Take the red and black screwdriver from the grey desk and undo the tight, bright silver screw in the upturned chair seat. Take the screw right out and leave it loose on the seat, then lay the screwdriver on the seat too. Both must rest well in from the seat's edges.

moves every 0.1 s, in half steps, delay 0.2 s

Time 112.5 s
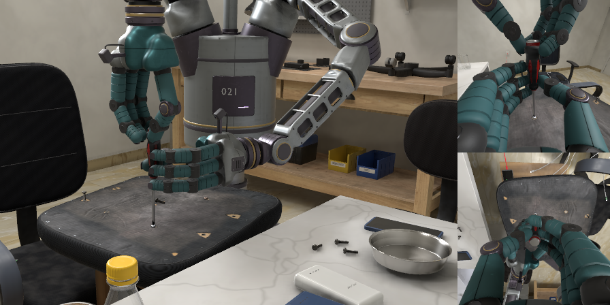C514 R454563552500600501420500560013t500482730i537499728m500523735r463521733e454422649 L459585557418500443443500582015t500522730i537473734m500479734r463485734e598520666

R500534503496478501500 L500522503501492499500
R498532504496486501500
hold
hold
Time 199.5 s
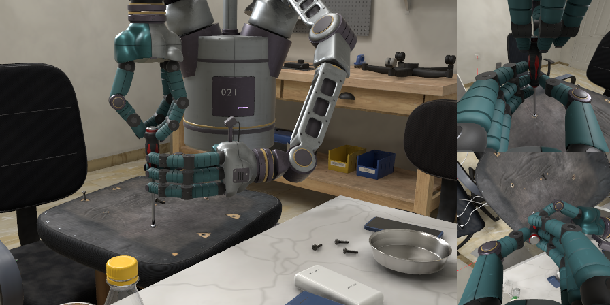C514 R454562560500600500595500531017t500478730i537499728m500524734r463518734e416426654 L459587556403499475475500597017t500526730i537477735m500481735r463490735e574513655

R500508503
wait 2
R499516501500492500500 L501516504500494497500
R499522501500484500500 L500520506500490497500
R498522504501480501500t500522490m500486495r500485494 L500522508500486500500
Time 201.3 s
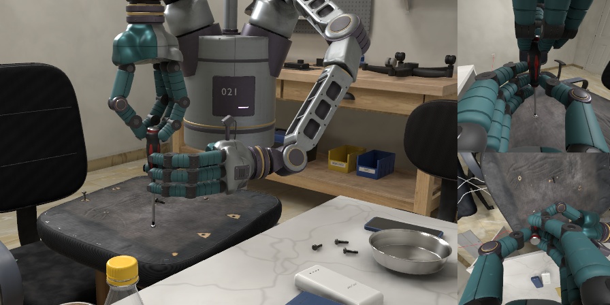C514 R454562559501600498583500556017t500480729i537499728m500525734r463519733e413429653 L460587556409498458458500591017t500526730i537476734m500481735r463490735e587514659

hold
hold
R498534504503486503500 L498532507500492497500
R497534503503476503500 L498534510500484497500
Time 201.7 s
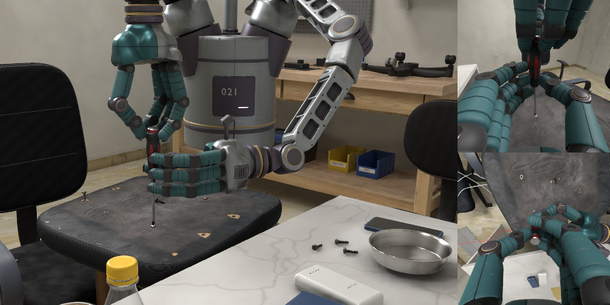C514 R453562559502600498582500558017t500480728i537499728m500525734r463519733e413429653 L460587556410498457457500590017t500526730i537476734m500481735r463490735e588514660

R497534505504470504500 L497536511502482496500
R496534504504472504500 L497534511502484496500
R497534505503480503500 L498534510502490496500
R497534505
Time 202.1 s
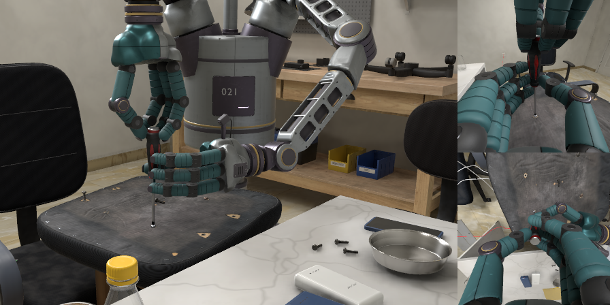C514 R453563558501600498573500569017t500481728i537499728m500526734r463518733e412431653 L460587557415498447447500585017t500526730i537476734m500481735r463490735e594520664

hold
R497534505504490504500
hold
hold
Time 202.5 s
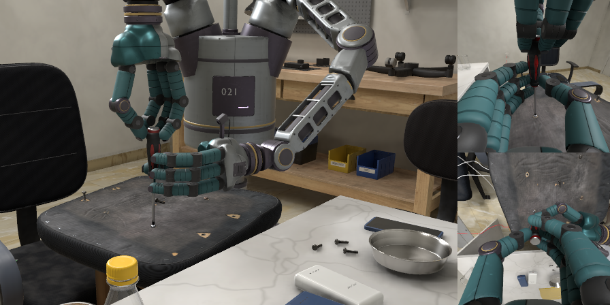C514 R453563558502600498571500570017t500481728i537499728m500526734r463519733e412430653 L460587557416498446446500584017t500526730i537476734m500481735r463490735e595521665

R497536505504484504500 L498536507502494496500
R497538503504476504500 L497538508502488496500
R497538503504472504500 L497538511502484496500e508548530
R497538503504472504500 L498538510504486496500e505548530
R496538504501478504500 L497536508504492496500e500538521
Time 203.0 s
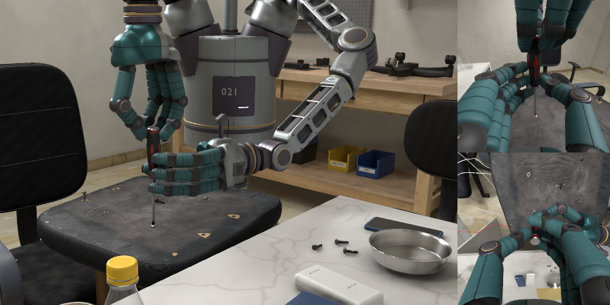C514 R453563558502600499567500574017t500481728i537499728m500526734r463519733e412432653 L460587557419498441441500581017t500526730i537476735m500481735r463490735e597525669

hold
hold
L498536507502500496500
hold
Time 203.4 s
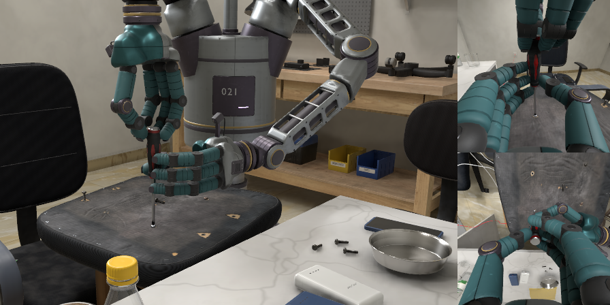C514 R453563558502600498562500578017t500481728i537499728m500526734r463519733e411432653 L460587557422498437437500578017t500526730i537476734m500481735r463490735e598529671

R497538505504486504500
R497542505504480504500 L497538508503494495500
R497546505503474506500 L497538508503490495500
R497546505503472506500 L497538511503488497500e496542525
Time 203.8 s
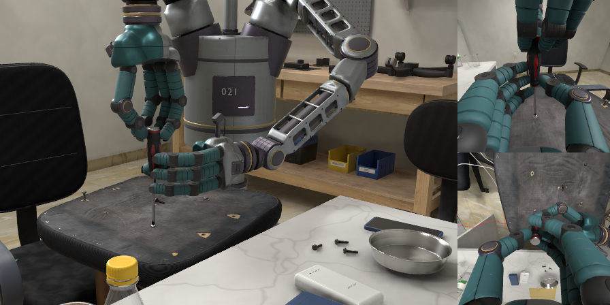C514 R453563557503600499560500580017t500481728i537499728m500526734r463519733e411432653 L460587557423498436436500577017t500526730i537476734m500481735r463490735e598530672

R496546504503472506500 L497538508503490497500
L495538507
hold
hold
